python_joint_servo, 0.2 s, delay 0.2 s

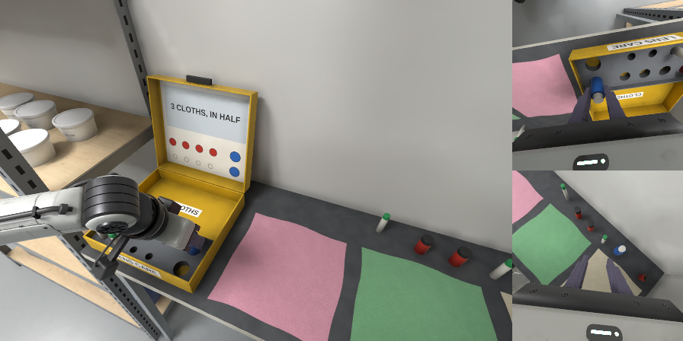R joints 131 119 -115 114 -95 84 -18, 345 -525 155, 40 12 -91, 28 -96 0, 44. L joints 69 53 -85 123 53 -72 54, 461 166 70, 40 -14 -91, 34 94 0, 32. Torso joints 374. Base. Head 3 41. Camera 154 4 551, 75 4 -66, 5 -100 0
right.servo_j([2.280, 2.072, -2.015, 1.983, -1.655, 1.464, -0.317])
right.gripper.move(0.044)
left.servo_j([1.200, 0.926, -1.482, 2.150, 0.924, -1.249, 0.945])
left.gripper.move(0.032)
torso.move(0.374)
base.move(0.000, 0.000, 0.000)
head.move(0.051, 0.720)

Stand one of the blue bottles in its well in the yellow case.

left.servo_j([1.177, 0.922, -1.492, 2.137, 0.896, -1.230, 0.947])
left.gripper.move(0.028)
head.move(0.050, 0.720)
